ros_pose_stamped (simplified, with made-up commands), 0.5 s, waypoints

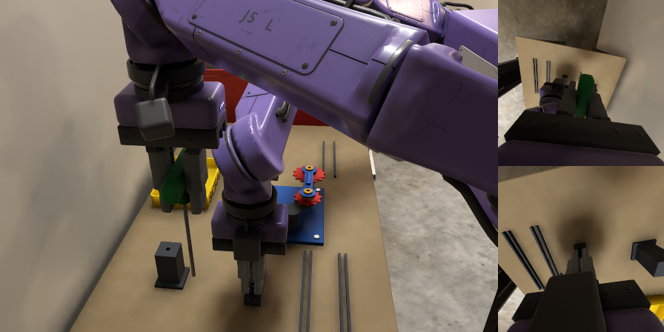R 471 124 35, 0 0 -100, 98 -17 0, 7. L 543 192 232, 0 0 -100, 98 -18 0, 21. Base. Camera 479 593 506, -2 -86 -51, -100 4 -3
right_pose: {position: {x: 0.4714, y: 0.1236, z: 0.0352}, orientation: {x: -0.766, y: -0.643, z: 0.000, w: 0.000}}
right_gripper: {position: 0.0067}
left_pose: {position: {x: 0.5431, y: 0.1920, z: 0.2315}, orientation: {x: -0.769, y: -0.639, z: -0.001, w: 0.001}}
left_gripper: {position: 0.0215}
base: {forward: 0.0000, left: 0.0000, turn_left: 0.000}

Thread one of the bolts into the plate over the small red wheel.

right_pose: {position: {x: 0.4461, y: 0.0814, z: 0.0725}, orientation: {x: -0.432, y: -0.902, z: -0.001, w: 0.000}}
right_gripper: {position: 0.0000}
left_pose: {position: {x: 0.5429, y: 0.1919, z: 0.2321}, orientation: {x: -0.769, y: -0.639, z: -0.001, w: 0.001}}
left_gripper: {position: 0.0000}
base: {forward: -0.0002, left: 0.0000, turn_left: 0.000}
